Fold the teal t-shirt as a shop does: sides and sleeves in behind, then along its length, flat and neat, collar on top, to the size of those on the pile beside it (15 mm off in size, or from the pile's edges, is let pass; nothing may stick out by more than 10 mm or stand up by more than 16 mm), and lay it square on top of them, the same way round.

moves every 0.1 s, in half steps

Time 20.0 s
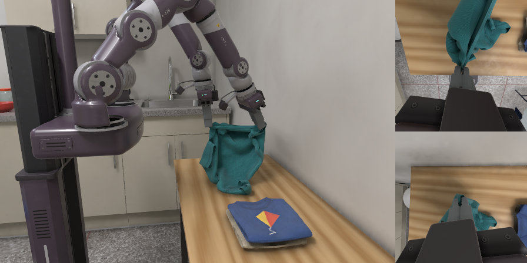C514 R555555493542587524537508407005e489455455 L510556501511599500498500400004e462444511

R496554569503482496500 L492556563501500508500
R498560567504484498500 L491560560501500508500
R498564565506486497500 L491562558501498508500
R498566563506486497500 L491564558501500508500
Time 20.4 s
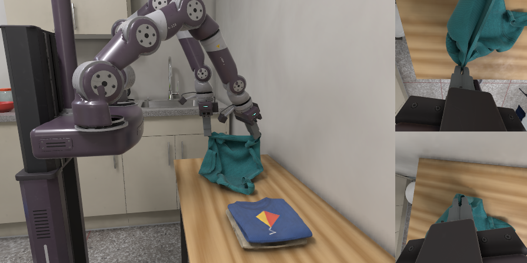C514 R554568507540586531546510412005e493466463 L509568514506600499498499400004e471450516

R495566561505486495500 L491566556501500506500
R496566563505486495500e506582530 L491566556501500506500
R496564565505486495500 L489564558501500506500
R494562567505486495500 L489562560501500506500
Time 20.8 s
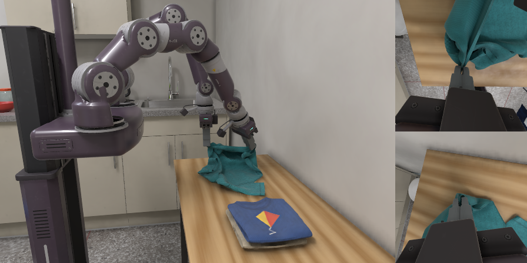C514 R552582520537585538555513417005e494482469 L508582525502600499498499400004e480460524

R494556569507488495500 L489560562
R492554569509488493500 L487558562
R492548567509490491500 L489552560
R493542559507490491500 L490544554
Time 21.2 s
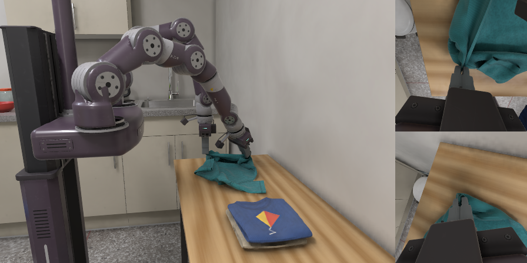C514 R551594534537581544561515422005e492498475 L507594538501600498498498400004e485470534

R496532547505492493500 L489534542
R498520531505494495500 L491524529
R500508516 L494512515
hold
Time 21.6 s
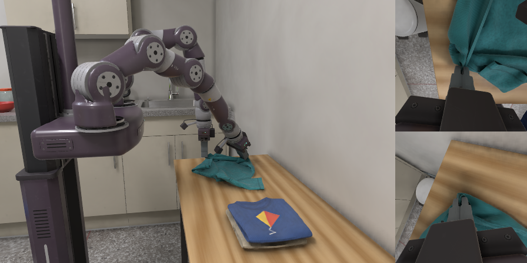C514 R550598542538579548564515425005e491507477 L506599545501600499498499400004e486475539

hold
hold
hold
R500500498500500500540 L496500498500500502540
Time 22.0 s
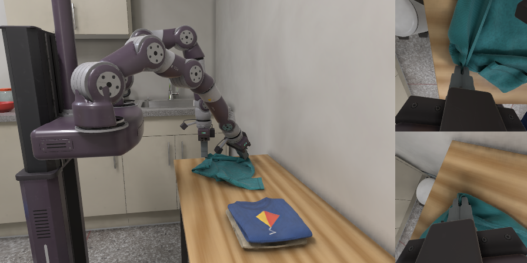C514 R550598542538579549564515425005e491507477 L506599545501600499498499400009e486475539

L496500498500500502540
R500500496 L498498498502500500521
L498496498
R498496498 L500494498500500500500
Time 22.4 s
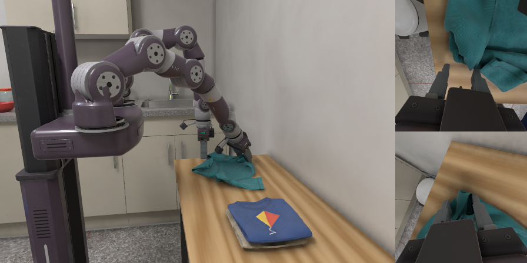C514 R550599542538579548564515425045e491507477 L506599545501600500498500400045e486474539

L500496498
R498496498
hold
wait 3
R498498496
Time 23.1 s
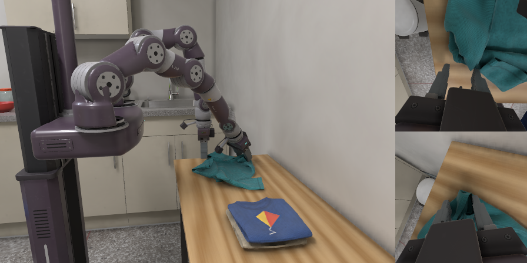C514 R550598542538579548564515425045e491507478 L506599545500600499498499400045e486474539

R497498494 L498498496
hold
hold
hold
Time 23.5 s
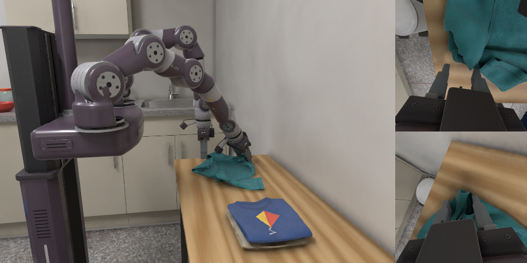C514 R550598542538579549564515425045e491507477 L506599545500600499498499400045e486474539

R495484495 L498488498
R493468489 L498474500
R490446481 L496458500
R486434471 L494450503
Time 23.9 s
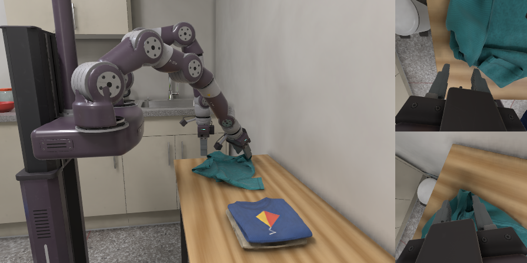C514 R549592540538579549564515425045e489501475 L505594545501600499498499400045e484470538

R489432463498502500500 L492448503
R493440457496506502500 L493452505
R498450450493510509500 L493458505
R501458443489514511500 L491464505
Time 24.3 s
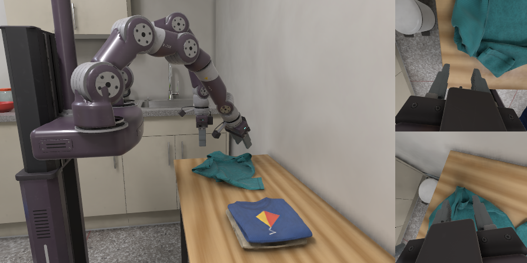C514 R548580532538581545561515422045e488486471 L504584546501600499498499400045e479462538

R500462437490516513500 L491466505
R500464432490518513500 L489468507
R501466425490518513500 L489468507
R500472419487518512500 L489470505
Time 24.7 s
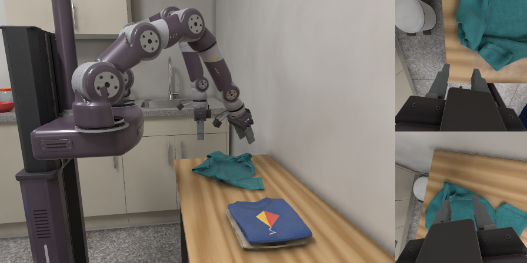C514 R548572519535587535550514415045e492471469 L502578548501600499498499400045e474457538

R503474413487518512500 L489472505
R505474409487518512500 L487474508e486482504
R506476405488518514500 L485476508e488482503
R508478400488518514500 L487478508
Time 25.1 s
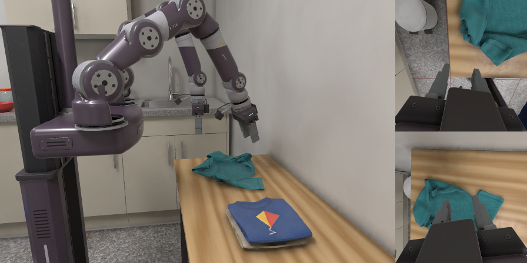C514 R550567501531592523538510408045e493462462 L500572550501600499498499400045e470453538

R509482394489518511500 L485482508
R509482390487516512500 L485482510
R508484386487518512500 L485484510
R510488382488518514500 L485488510
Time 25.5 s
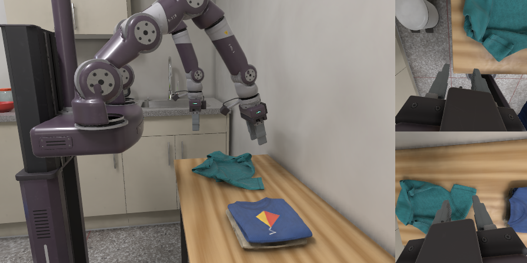C514 R552564479525596512526506404045e494458452 L497569552501600499498499400045e467450539

R510492384489516511500 L485492510
R509496394489514509500 L487494508
R506498417491512507500 L489496505
R505498441493508505500 L491496505
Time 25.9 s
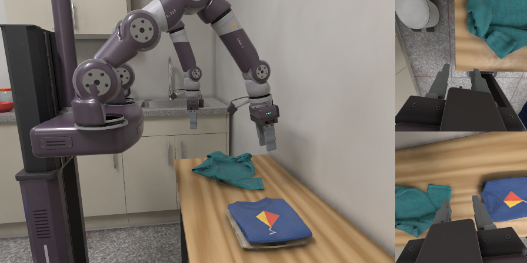C514 R554563458519598504516501401045e496456443 L494568554501600499498499400045e465449539

R502498468
R501498488498502502500
hold
R498498498
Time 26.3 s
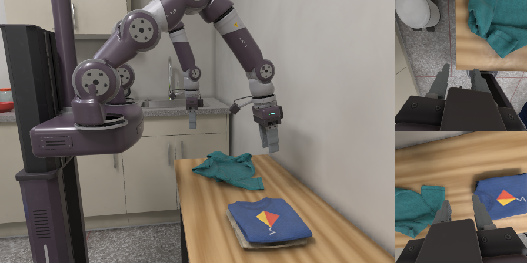C514 R554563454517599502514500401045e497457441 L494568554500600499498499400045e464449540

L498500496
R494502503500502500500 L499502490500504500500
R489510507 L502508480500508500500
R482518514500504502500 L504514465500514500500
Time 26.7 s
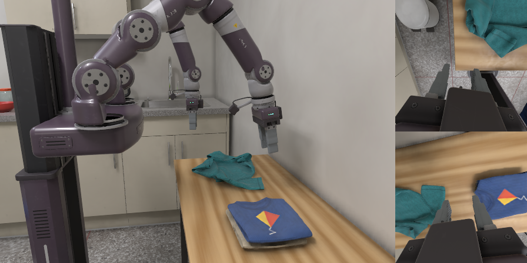C514 R553564455517599502513500401045e497457442 L494569552500600499495499400045e465449539

R476524521498506504500 L504520451500520500500
R473528525499506506500 L505526441500524500500
R471530526501508506500 L506528437500526500500
R469532528501508506500 L508528435500526498500
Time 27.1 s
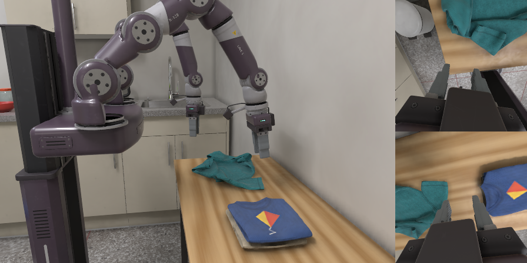C514 R548570460513599500508499400045e498460446 L496574541500600500479500402045e470452533

R467534528501508508500 L508528435498526498500
R467534528501508508500 L508530433498526500500
R469532528501508506500 L508530433500526500500
R469532528501508506500 L508528433500528498500
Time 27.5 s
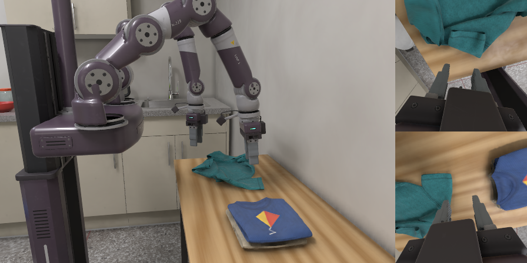C514 R542577466508600500502499400045e499464451 L498581527499600500461500408045e476457525

R469532528501508506500 L510528434498528498500
R469532530501508506500 L508530433498528500500
R469532528501506506500 L510530434498526498500
R471530526501506506500 L509526439498524498500
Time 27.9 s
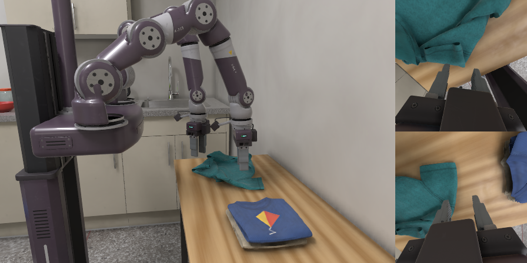C514 R536584472504600499497499400045e500468456 L500587514500600500444500417045e481463515

R475526523501506506500 L505522445498522500500
R480518517500506504500 L505516457500518500500
R485512512 L503512471500512498500
L502506486
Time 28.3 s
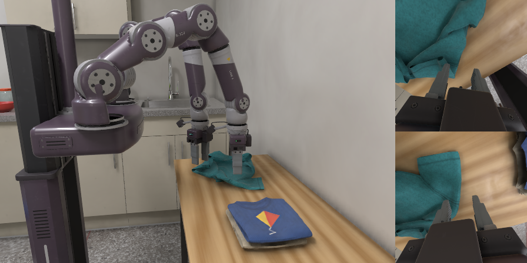C514 R532589476501600499493499400045e500472460 L502591505500600500433500426045e483467508

R496500502500500502500 L499500494
R498498500
hold
hold
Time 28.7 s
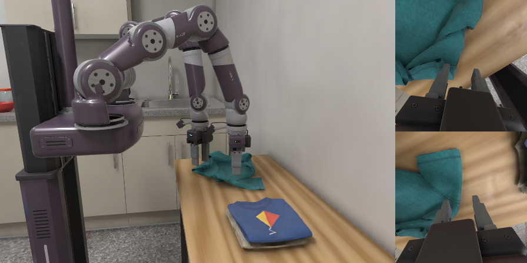C514 R532589476500600499493499400045e500472460 L502592504500600500433500426045e483467508

hold
hold
R498498500 L498498502
hold
hold
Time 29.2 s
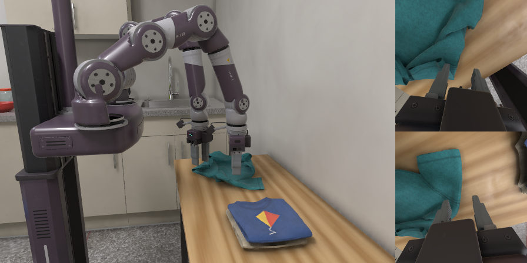C514 R532589476500600499493499400045e500472460 L502592505500600499433500426045e483467508

hold
R498504502 L502502498500502500496
R499510506 L504508498500504500500
R499520508 L504514500500506500500
R499526510 L506518499500506500500
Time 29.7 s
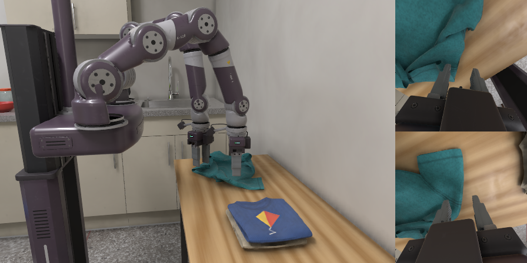C514 R532591477500600499493499400045e501474461 L503593504500600499431500428041e484469508

R499528510 L506520499500506500500
R499528508 L506522499500508500500
R497528504 L506524499500508500500
R496530502 L504524500500506500500
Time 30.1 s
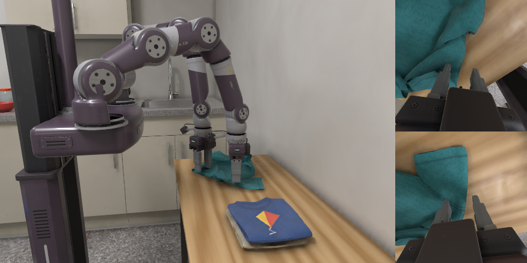C514 R532598479500600499493499400045e503480463 L504598504499600499427499431041e487473507

R498530500 L502526502
R498528498 L502528504
R500522498 L500524504
R498516500 L500516502
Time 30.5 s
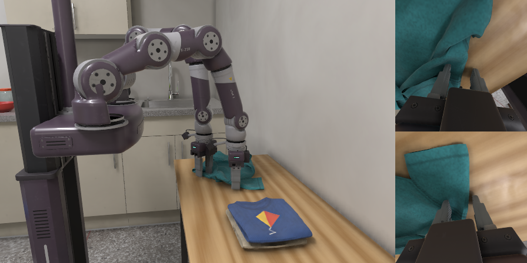C514 R532604479500600499493499400045e504485464 L505604505499600499427499432041e490479508

R498506500
hold
R498504498500500500500
hold
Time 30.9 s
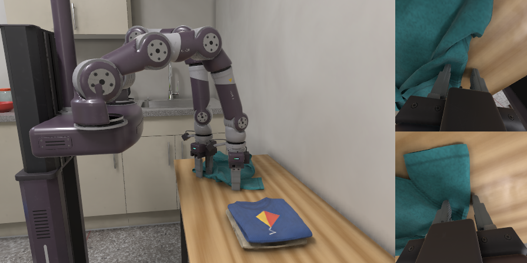C514 R532604479500600500493500400044e504485464 L505604505500600499427500432041e490479508

hold
R498504500498500500493 L498504500500500502493
hold
L498504500500500502493
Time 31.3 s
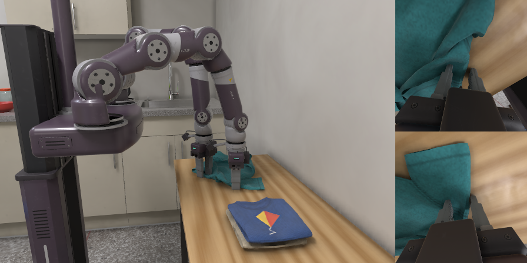C514 R532604480500600500493500400037e504485464 L506605505500600500427500432034e490479508

R498502496498500500493
L496502500500500502493
R498504496498500500493
L496502498498500500493
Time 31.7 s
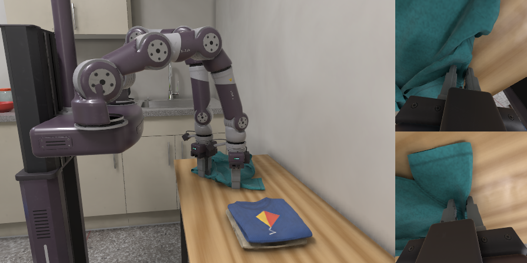C514 R532604480500600500493500400024e504485464 L506605505500600500427500432020e490479508

R496502498500500500493
L498500500500500502495
R496504497498498500493
L496500498500500500497
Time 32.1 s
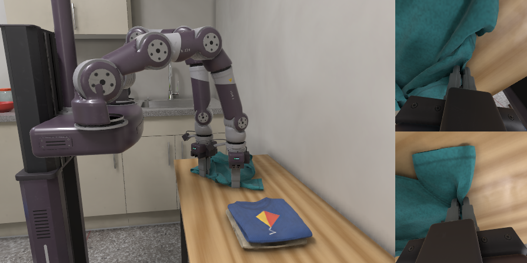C514 R532604480501600500493500400010e504485464 L505605505500600499427499432008e490479508

R496504497498500500497
L498500500500500500497
R498504496500500502497
hold
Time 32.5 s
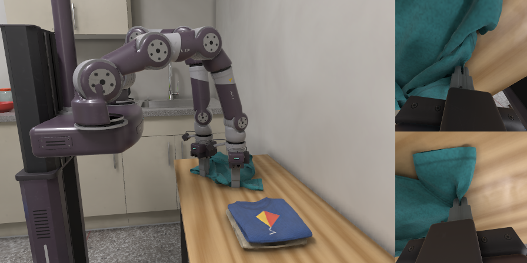C514 R532604480500600500493500400003e504485464 L505605505500600499427500432002e490479508

L498500500500500500504
R496502498
hold
R498502498498500500504
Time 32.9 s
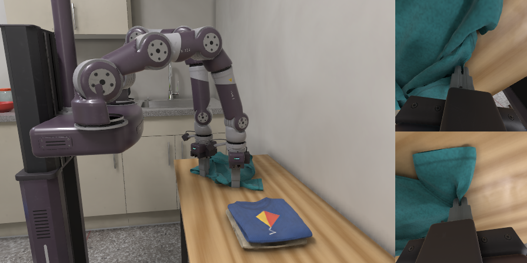C514 R532604480500600500493500400003e504485464 L505605505500600499427500432002e490479508

hold
hold
hold
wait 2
R498492498500498500490 L496490500500498502490
